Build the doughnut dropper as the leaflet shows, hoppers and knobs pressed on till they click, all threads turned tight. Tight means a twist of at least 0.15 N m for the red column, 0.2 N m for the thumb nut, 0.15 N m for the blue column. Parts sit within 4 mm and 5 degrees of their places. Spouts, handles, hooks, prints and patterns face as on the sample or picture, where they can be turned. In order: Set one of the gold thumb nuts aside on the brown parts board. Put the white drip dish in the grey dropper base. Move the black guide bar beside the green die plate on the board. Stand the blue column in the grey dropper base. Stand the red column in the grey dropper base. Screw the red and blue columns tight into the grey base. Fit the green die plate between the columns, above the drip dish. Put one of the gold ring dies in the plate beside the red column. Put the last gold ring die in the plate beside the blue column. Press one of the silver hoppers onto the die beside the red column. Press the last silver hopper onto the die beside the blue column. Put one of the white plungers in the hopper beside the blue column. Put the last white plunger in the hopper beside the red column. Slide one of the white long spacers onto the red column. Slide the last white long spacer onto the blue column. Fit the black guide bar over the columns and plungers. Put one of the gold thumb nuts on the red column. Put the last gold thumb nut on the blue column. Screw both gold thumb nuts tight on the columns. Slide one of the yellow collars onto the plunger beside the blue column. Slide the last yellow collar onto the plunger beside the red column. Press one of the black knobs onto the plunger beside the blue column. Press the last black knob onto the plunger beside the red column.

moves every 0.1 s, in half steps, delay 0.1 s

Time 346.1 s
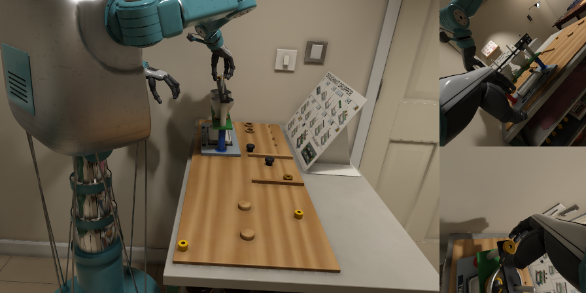C524 R505573587500600500568500573045t515516624i521576625m504577626e511500503 L454595575541591490412542522055t515488625i521419626m504418625e356586556

R500486500t500503500i500498500m501499500
R500470500t500508499i500495499m501497499
R503444496t500502500i500499500m500499500
R506428489t500507499i500495499m500497499e503456478
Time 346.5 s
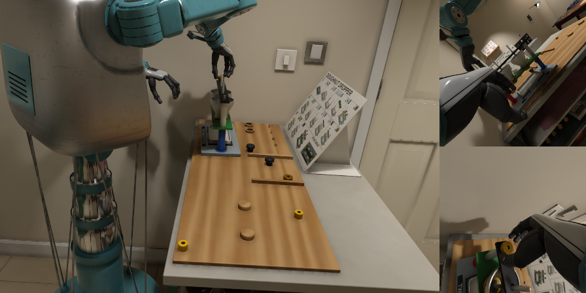C524 R505570587500600500568499573041t515519624i521575625m504576625e511498503 L454595575541591490412542522055t515488625i521419626m504418625e356586556

R519430466500504500500t500498500i500501500m500499500e513452461
R530448442500508500500e528462443
R541486423500512502500e537478432
R546524415500514502500e539496435
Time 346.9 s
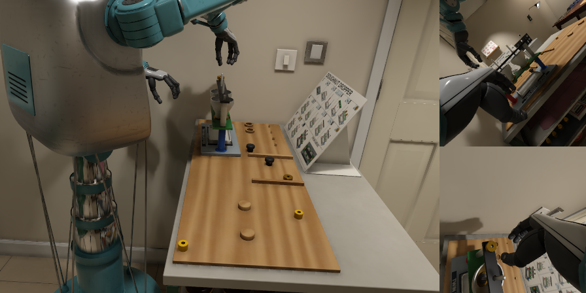C524 R509556580501600501570499571037t515521624i521573625m504574625e515489495 L454595575541591490412542522055t515488625i521419626m504418625e356587557

R546544413498514500500
R544550415498512500500
R544552415498512500500
R546552415500512500500e529520433
